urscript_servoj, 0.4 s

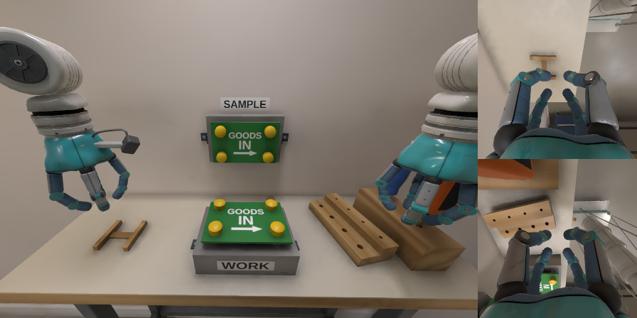R joints 71 71 -83 122 -97 74 112, 372 -283 158, -1 0 -100, -70 72 0, 30, tips 0 -22 123, 22 0 124, 0 22 123, -21 0 123. L joints 68 64 -77 115 -98 77 -70, 405 256 155, 0 -1 -100, -72 -70 0, 31, tips 0 22 123, 22 0 123, 0 -22 123, -22 0 123. Torso joints 570. Base. Head 0 25. Camera 168 0 347, 91 0 -42, 0 -100 0
servoj([1.2400, 1.2429, -1.4425, 2.1317, -1.6876, 1.2833, 1.9603]) # right
rq_move(193) # right
set_thumb([0.000, -0.022, 0.123]) # right
set_index([0.022, 0.000, 0.124]) # right
set_middle([0.000, 0.022, 0.123]) # right
set_ring([-0.021, 0.000, 0.123]) # right
servoj([1.1925, 1.1115, -1.3381, 1.9994, -1.7032, 1.3518, -1.2284]) # left
rq_move(193) # left
set_thumb([0.000, 0.022, 0.123]) # left
set_index([0.022, 0.000, 0.123]) # left
set_middle([0.000, -0.022, 0.123]) # left
set_ring([-0.022, 0.000, 0.123]) # left
set_torso([0.570])
set_base([0.000, 0.000, 0.0000])
set_head([0.0001, 0.4360])

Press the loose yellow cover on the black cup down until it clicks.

rq_move(192) # right
set_index([0.022, 0.000, 0.123]) # right
set_ring([-0.022, 0.000, 0.123]) # right
servoj([1.1815, 1.1065, -1.3445, 1.9922, -1.7172, 1.3430, -1.2303]) # left
set_thumb([0.000, 0.022, 0.124]) # left
set_index([0.022, 0.000, 0.124]) # left
set_base([0.000, 0.000, 0.0003])
set_head([-0.0013, 0.4358])
